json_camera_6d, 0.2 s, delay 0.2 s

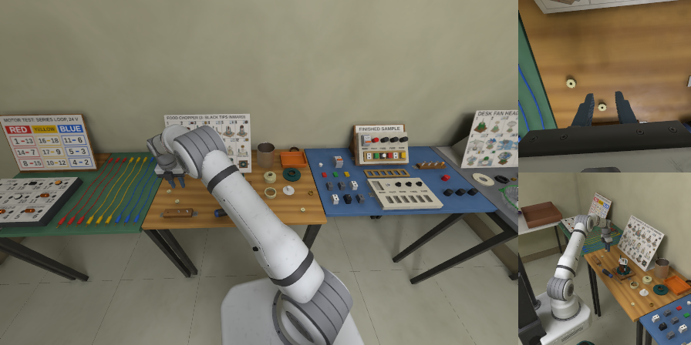R -371 58 851, 0 71 70, 100 -3 2, 33. Base. Camera 710, 0 -71 -71
{"arm": {"position": [-0.371, 0.058, 0.851], "rotation": [-0.038, -0.702, 0.711, 0.999, -0.029, 0.025], "gripper": 0.033}, "base": [0.000, 0.000, 0.000]}

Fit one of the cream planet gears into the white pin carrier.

{"arm": {"position": [-0.380, 0.065, 0.859], "rotation": [-0.038, -0.704, 0.709, 0.999, -0.025, 0.029], "gripper": 0.033}, "base": [0.000, 0.000, 0.000]}
